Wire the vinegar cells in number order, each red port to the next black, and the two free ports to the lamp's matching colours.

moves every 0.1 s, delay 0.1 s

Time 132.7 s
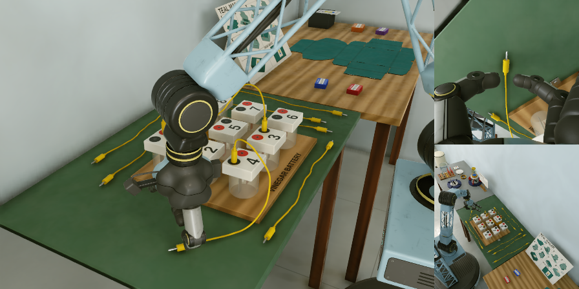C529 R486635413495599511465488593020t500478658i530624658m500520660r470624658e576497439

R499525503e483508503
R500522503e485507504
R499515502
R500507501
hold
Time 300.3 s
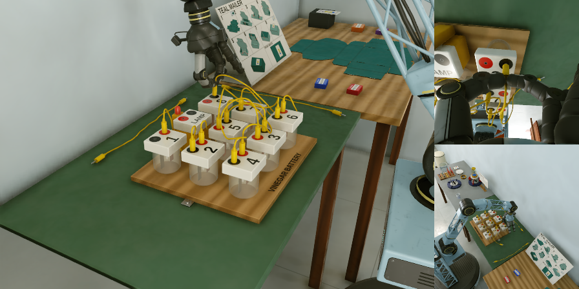C529 R500613544521597489545500589001t500486657i530618663m500510660r470615665e569506482

R501515499i500497502m500489496r500504497
Rt500507498m500488495
Ri500498501m500487495
Rt500508497i500498502m500486494r500502499
Ri500498501
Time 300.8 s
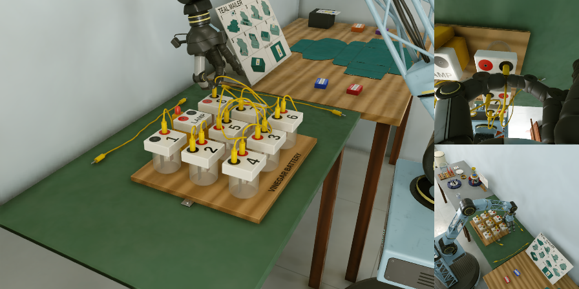C529 R500614544521597489545500589001t500486656i530614665m500510659r470618663e569507483

R502509500t500504499i500500499m500491497r500502499
R502507500t500497501i500507494m500502500r500505495
R502505500t500493501i500512490m500509501r500507494
R502504499t500492502i500509493m500511502
R501501499t500491503i500506495m500512503r500505496
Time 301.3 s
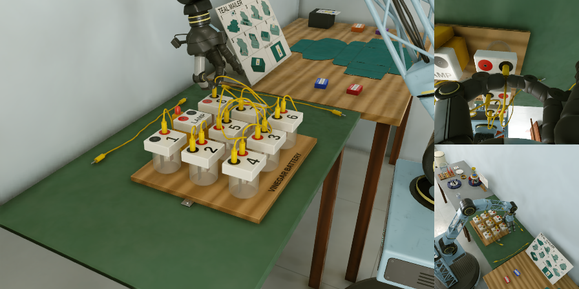C529 R500614544521597489545500589006t500484655i530621660m500513659r470620661e569507483

R501498500t500492503i500503498m500505501r500503497
R500495501t500497501m500501500
R499493501t500500501
R497488501t500501500
R497480502500501500500
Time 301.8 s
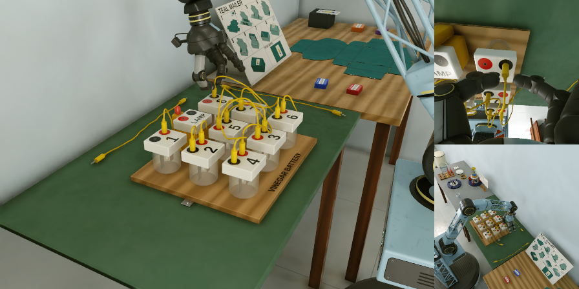C529 R500613544521597489545500589021t500477658i530625657m500521660r470624657e569506482

R501467503502508501500
R509460505504515502500t500501500
R530471507506520503500
R548491511507523503500
R559503513507524503500
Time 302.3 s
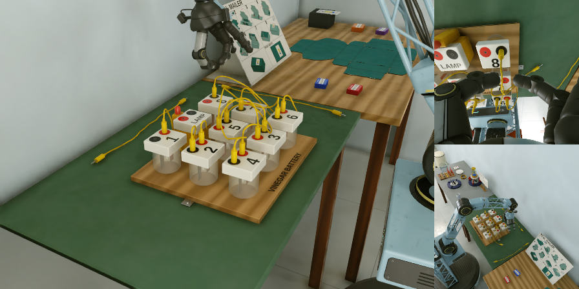C529 R507598547516598491564496576020t500478658i530625657m500521660r470624657e581499476

R560508513507522502500
R558513512507521501500
R555518511507521500500
R546530509506519499500
R535542507506517499500
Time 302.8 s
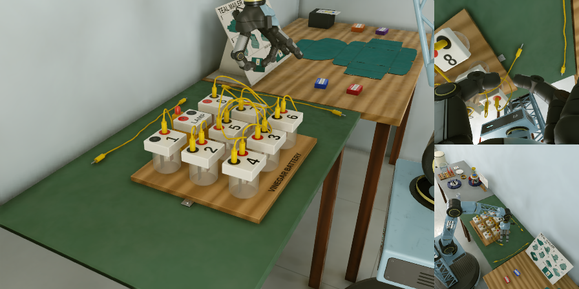C529 R537605554510599499589491544020t500478658i530625657m500521660r470625657e595492470

R520553504505514499500
R509554501504510499500e485507513
R502545500502506499500
R501532500502504499500
R500516499
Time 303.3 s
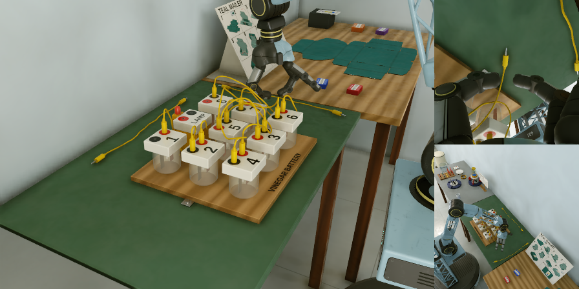C529 R545630556512599502596488525019t500478658i530625657m500521660r470625657e589495475

hold
hold
hold
R501509501
R502519501500501500500
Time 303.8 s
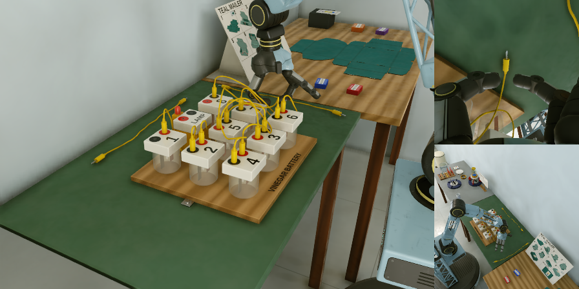C529 R545632555512599503596488524019t500478658i530625657m500521660r470625657e588496475

R503526501500502500500
R503525501500502500500
R503521500
R502516500
R501508500
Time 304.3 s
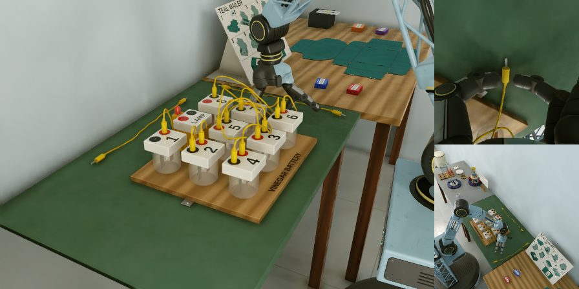C529 R546644556512599503597487522019t500478658i530625657m500521660r470625657e582499480

hold
hold
Rt500502501m500496500
Rt500504501m500495500
Rm500495500
Rt500503501m500495500
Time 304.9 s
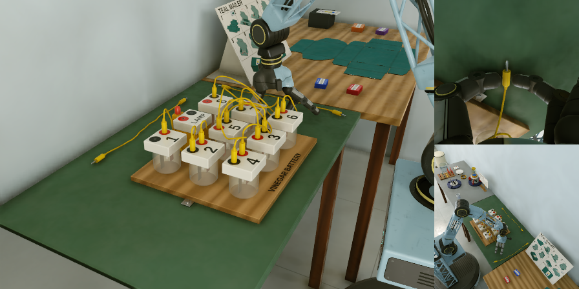C529 R546645556512599503597488522013t500481657i530625657m500517660r470625657e582499480

Rt500503501m500495500
Rm500495500
Rt500499500m500498499
Rt500501499i500497502m500495497r500496503
R501500500i500496504r500493506
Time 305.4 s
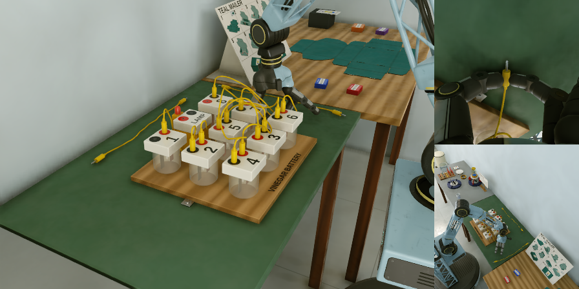C529 R546645556512599503597488522008t500483658i530625657m500513661r470624657e582499480

R500498500t500503499i500495504m500494497r500493506
R499491500i500493506m500495498r500494505
R498480500i500495504r500495504
R498465500t500504498i500495504r500496503
R498450499500499500500i500497502m500495498r500495503
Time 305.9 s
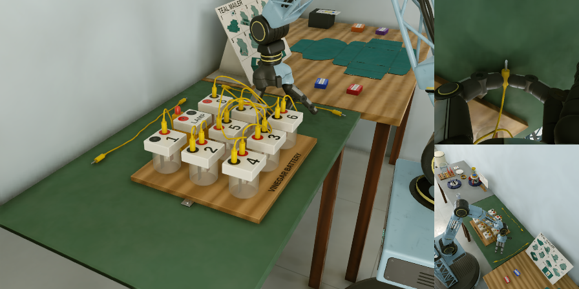C529 R546640556512599503597487522006t500483658i530617664m500512660r470616664e586497477

R499441499499494501500t500505498i500496503m500494497r500496503
R499437499499487502500i500495503m500493497r500495503
R499437498499479502500t500506497i500495504m500492496r500495503
R499436496498472502500i500495503m500491496r500495503
R498436496498468503500t500507496i500495503m500490495r500495503
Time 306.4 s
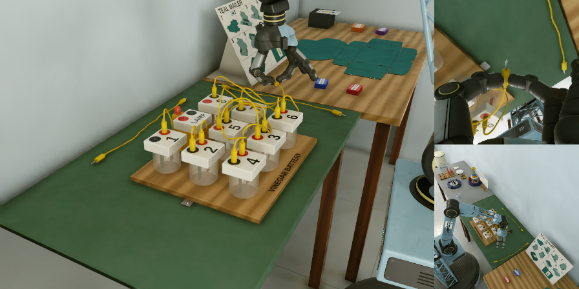C529 R545608555508600505590490543005t500484658i530611668m500512660r470608669e602490466

R498437496497466503500i500497502m500489495r500495503
R497437496497466502500t500508496i500495503m500488494r500494503
R496437497497466502500t500509495i500494503r500494503
R492438499496465502500i500495502m500487493r500495503
R482441502496465501500i500495502m500486492r500495503
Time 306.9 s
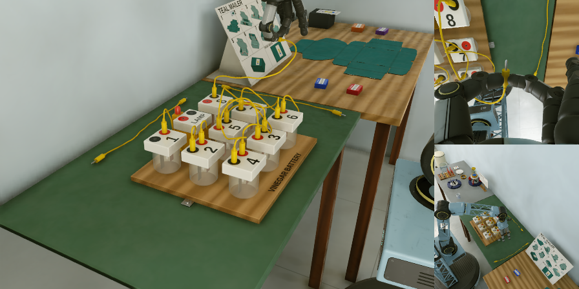C529 R544578553502600504554496584005t500484658i530604672m500512660r470601673e612487460

R467452508497466500500i500494503r500496502
R454467514498469500500
R444484519499471499500
R440498520500471498500i500497501r500498501
R447517514503470495500
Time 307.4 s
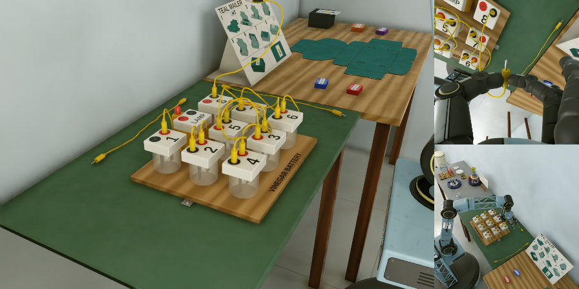C529 R526556557500600500499500600005t500484658i530597675m500512660r470596676e600491469

R462539506508468490500
R476556497512467487500
R484563492515468486500
R490565491517469488500
R492566490519469490500
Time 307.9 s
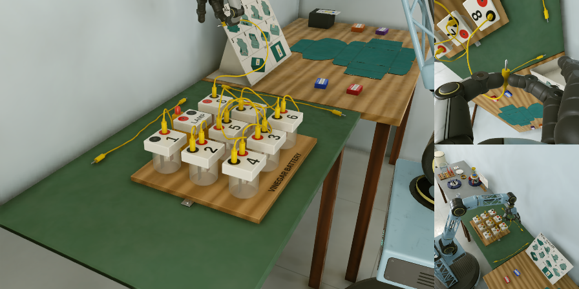C529 R508579560516596522440492580005t500484658i530595676m500512660r470595676e585496471

R494565490518473493500
R495565491515478495500
R497558494510485497500e492503498
R498546496505492499500
R500528499
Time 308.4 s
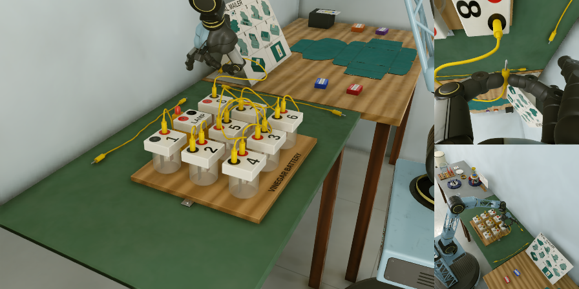C529 R505610557512586550414484548005t500484658i530595676m500512660r470594677e582496467

R500513499
hold
R500500500
hold
hold
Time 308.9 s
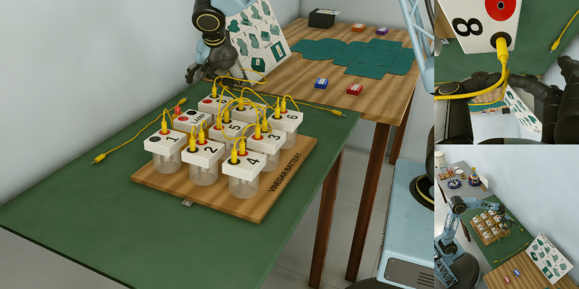C529 R505615557511585551413483547005t500484658i530595676m500512660r470594677e581497468

hold
hold
hold
R500508499
R500515498
R498514496
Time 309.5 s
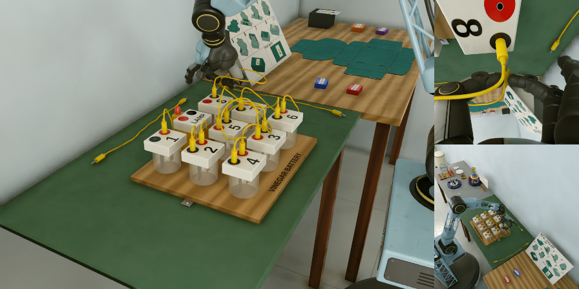C529 R505617556511586551413483547005t500484658i530595676m500512660r470594677e580497468

R497506495
R497499493
R498494492
R497490491
R496490490
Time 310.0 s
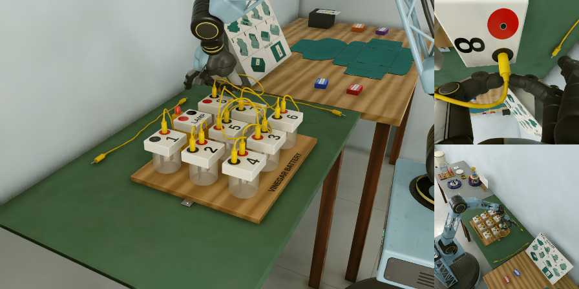C529 R504618554511585551413483547005t500484658i530595676m500512661r470594677e580497467

R496492490
R496494490
R495496491
R495497492t500507497m500491495
R497496495
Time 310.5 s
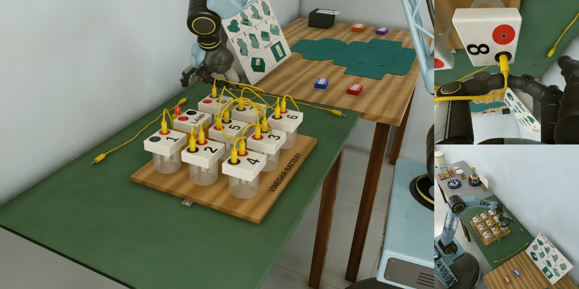C529 R501615549510585551413483547000t500487656i530595676m500506657r470594677e581496465

R500493499
R501490501m500490495
R501487502
R501481500500498500500t500507497
R504475498500495499500
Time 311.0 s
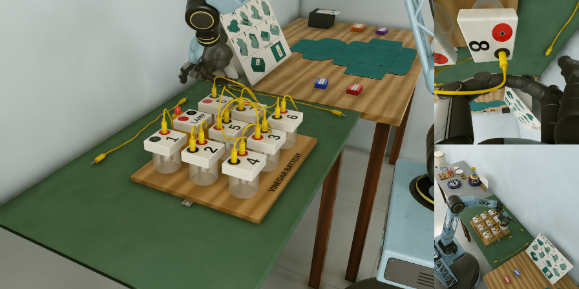C529 R501610548510585551413483546000t500488656i530595676m500506658r470594677e584495464

R509471493499492498500
R507481494499494498500m500489494
hold
hold
hold
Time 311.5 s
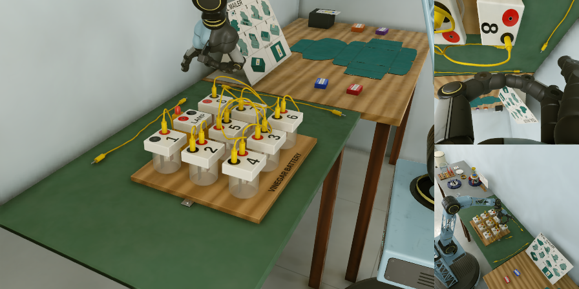C529 R503601546508586551409485539000t500488657i530595676m500506658r470594677e590492461

R501499500t500506497i500497502m500491495r500497501
R500500500t500502499i500492503m500497499r500492503
R500496501499503500500t500500499i500495502m500499499r500495502
R499486501498509501500t500495500i500511495m500506500r500512495
R500478503496518502500t500490501i500524488m500512501r500521489
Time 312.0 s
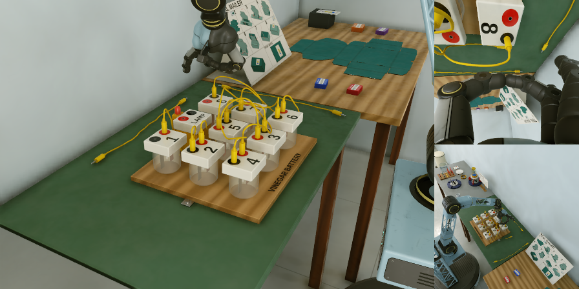C529 R503600546509586550410485540000t500488657i530589678m500507659r470589679e590493461

R501475507495526503500t500489501i500524487m500514501r500531481
R502479511494532504500t500492501i500516490
R503487514494536506500t500496500i500515489r500515489
R503495515494537507500i500512491r500507494
R504502516495536507500m500500501
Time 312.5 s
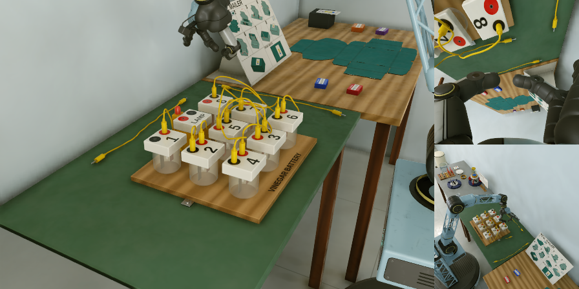C529 R505590550524592532446485583021t500477658i530620661m500521660r470622659e581497468

R505507517496536507500
R507511517498536508500t500501500m500499500
R507515518499536508500
R507518517500535509500
R506521517501535509500
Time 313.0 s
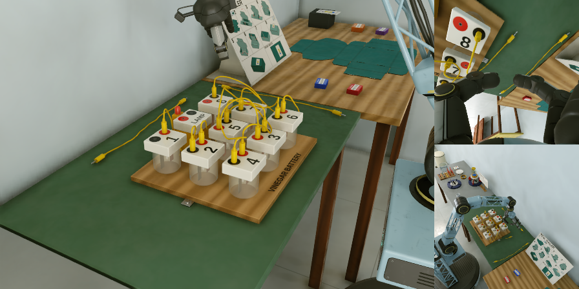C529 R508595559524596511510486599020t500477657i530625657m500521660r470625657e574502476

R507525516502536508500
R506530515504536508500
R506538513505536507500
R505546509505533507500
R503553505505527505500
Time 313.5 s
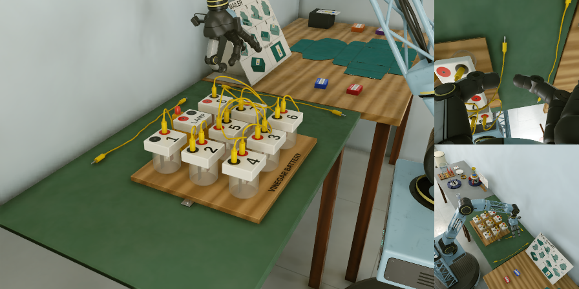C529 R510611566515599504570487571020t500477657i530625657m500521660r470625657e570505480

R502550501505521503500
R501540500504514502500
R500525500502508502500
R500511500
hold
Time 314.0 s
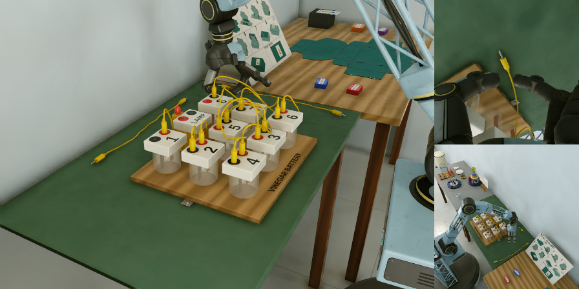C529 R511632567511599505587488547020t500477657i530625657m500521660r470625657e564509481

R501500500501500500500
R501500500
R500500500500500500500
R500504500t500496500m500503500
R501513501
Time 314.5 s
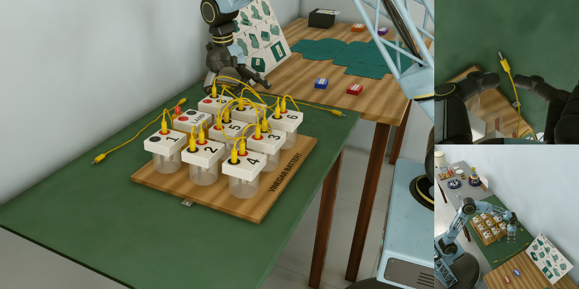C529 R511632567511599506588488547020t500477657i530625657m500521660r470625657e564509481

R502521501
R503525502
R502524502
R502519501
R501513500
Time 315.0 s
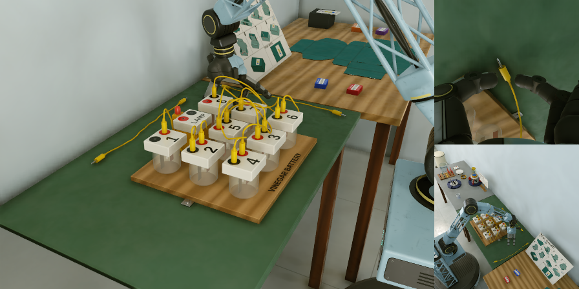C529 R512643568511599506588488547027t500474658i530625657m500523660r470625657e560513484

Rt500500501
R499503499
hold
Rt500498501
Rt500502501m500497500
Rt500504501m500495500
hold
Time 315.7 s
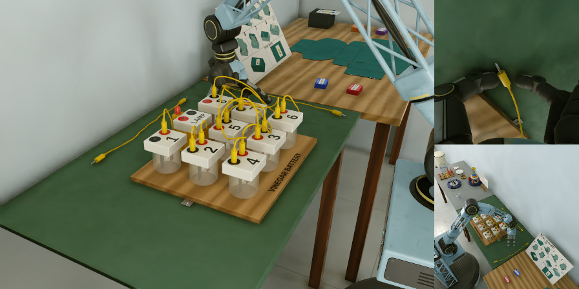C529 R512645568510599505588489546023t500476657i530625657m500522660r470625657e560513485

Rt500503501m500495500
Rt500503501m500495500
Rm500495500
Rt500503500m500495500
Rt500500501m500499500
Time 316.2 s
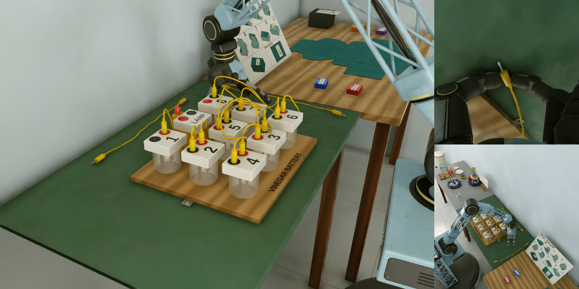C529 R512645568510599506588488547012t500481658i530625657m500516660r470625657e560513484

Rt500501499i500498502m500496498r500498502
Ri500495504m500495497r500494505
R501501500t500503499i500494505m500494497r500493506
R501498500m500496499r500493506
R500492499i500494504r500494505e505496500
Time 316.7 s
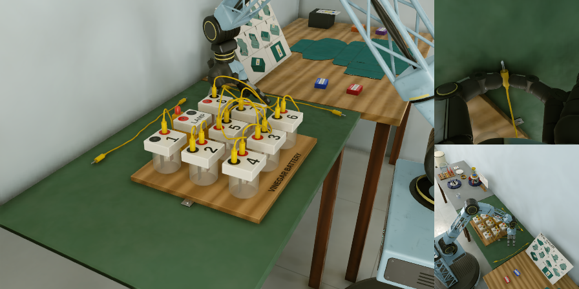C529 R512645568511599506588488547008t500482657i530620661m500513659r470620661e560513484

R498481498500499500500i500494504
R497468499499497500500t500503499i500494504m500496498
R498453500498493499500t500504499i500496503m500495498r500498501
R499443501498489499500t500504498i500495503m500494497r500498501
R500439500497487498500t500505498i500495504m500493497r500497502
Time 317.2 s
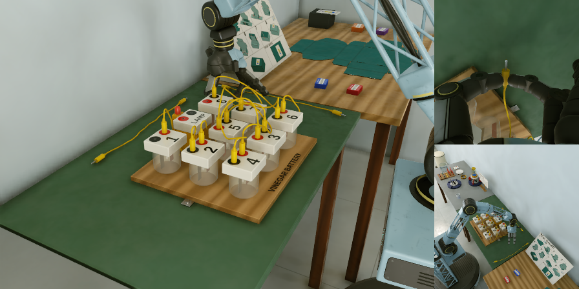C529 R511633568511599505585488551006t500483657i530613666m500512659r470614666e565509482

R498439498496485498500t500505497i500495504m500492496r500494504
R495441494495480497500t500506497i500495503m500491495r500493504
R491449486494473495500i500495503m500490495
R486463478494467494500t500507496i500496502m500489494r500495503
R482478472494464492500i500495503m500488494r500494503
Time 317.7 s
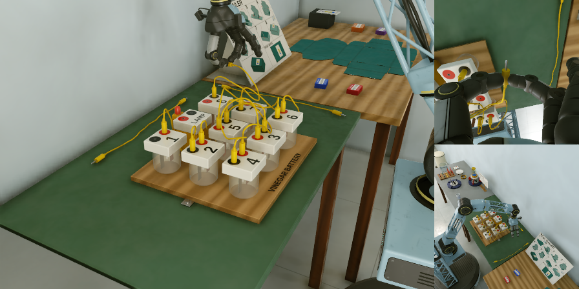C529 R509600564515599502558489581005t500483658i530605671m500512660r470606670e574503478

R481488468495463491500t500508496i500494503r500493504
R479496467495463491500i500494503m500487493r500493503
R480499466497463491500
R480502466498463490500t500509495i500496502r500496502
R481503466500463490500
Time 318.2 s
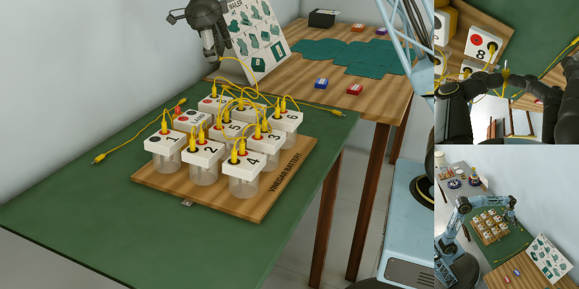C529 R499596547527596510493492599005t500483658i530598675m500512660r470597675e571502473

R482507468501463491500
R484512470502463491500
R486520473504463491500
R489531478505464492500
R493536484505468494500
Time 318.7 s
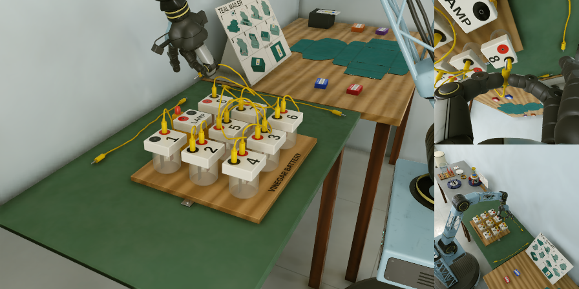C529 R491601533530591530436495577005t500483658i530596676m500512660r470596676e570501466

R497535492504476496500
R500525497502485498500
R501512499
hold
R500500500500500501500
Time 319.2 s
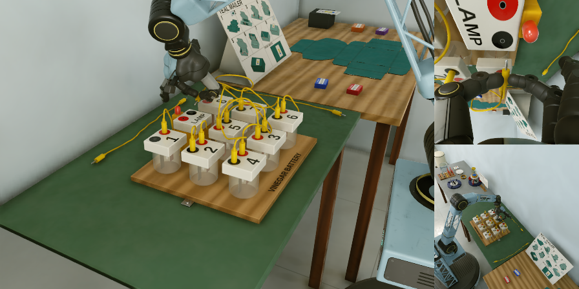C529 R489615529522586545412497547005t500484658i530596676m500512660r470596676e570501462

hold
hold
R500508500501500499500
R499515500502500499500
R497515497
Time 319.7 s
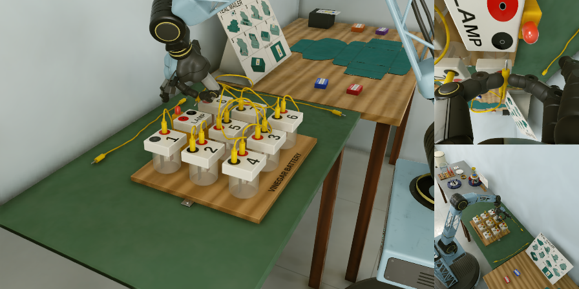C529 R489617529521586546412497547005t500484658i530596676m500512660r470596676e569502462

R497507495
R497498494
R497492494
R497490492
R496490491
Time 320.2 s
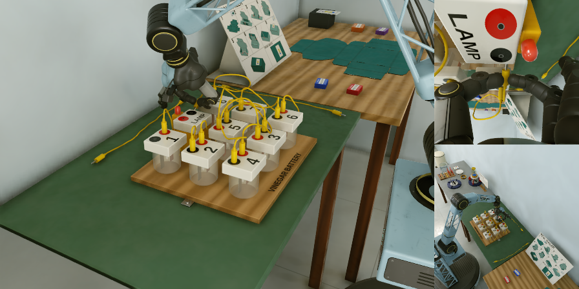C529 R488619527522586547412496547005t500484658i530596676m500512661r470596676e568502461

R495492490499500501500
R494493490
R494495490499500500500
R495497491499500500500
R498496495
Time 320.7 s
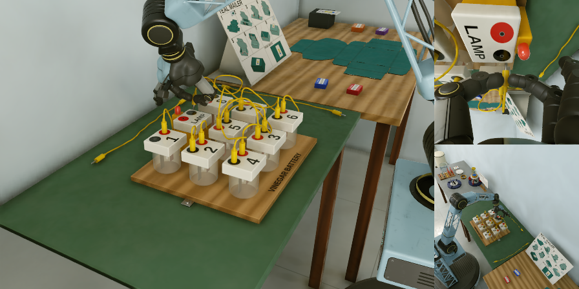C529 R485614522521586546412496547005t500484658i530596676m500512661r470596676e569501459

R500493499
R500490501
R501487502
R501481502500499500500
R502474501500498500500
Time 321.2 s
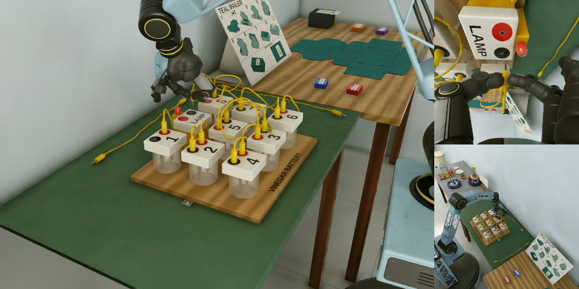C529 R485611521521587546412496547005t500484658i530596676m500512661r470596676e570500459

R507467501500495499500
R515462503500492499500
R528468506500489499500
R538479508500487499500
R544492509499486499500
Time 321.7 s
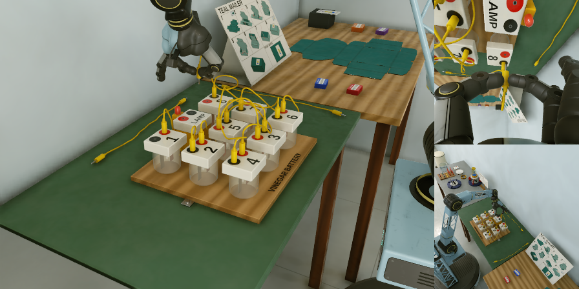C529 R491594523516586548407497537005t500484658i530596676m500512661r470596676e583494457

R546501509499487499500
R546510509500487499500
R544515509500487499500
R538523507500487499500
R530530506500488499500
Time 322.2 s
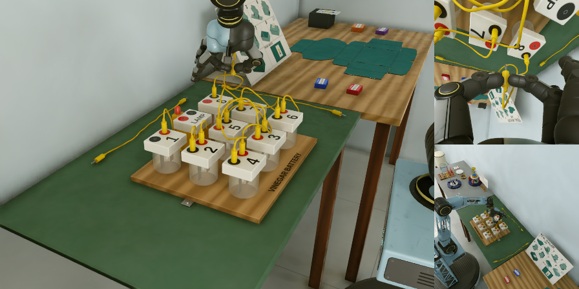C529 R516597528504587550401499510005t500484658i530596676m500512661r470596676e610487452

R517532503500491499500
R507527501500494499500
R501516500
Ri500498500m500485491r500499500
hold
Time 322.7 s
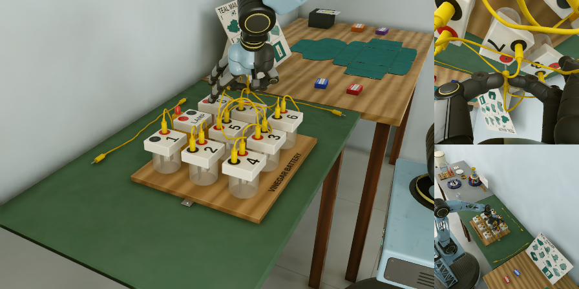C529 R522610530499586550400500498005t500484658i530596676m500512661r470596676e610487452

hold
hold
R500504501502500501500
R500509501504500501500
R500510501504500500500
